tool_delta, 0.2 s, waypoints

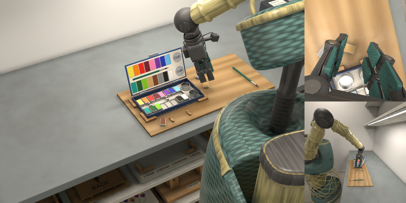R 191 985 1339, 35 94 -2, -5 0 -100, 38. Camera 1827, 0 64 77, 100 1 0

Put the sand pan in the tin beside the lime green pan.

R510489517499500504500
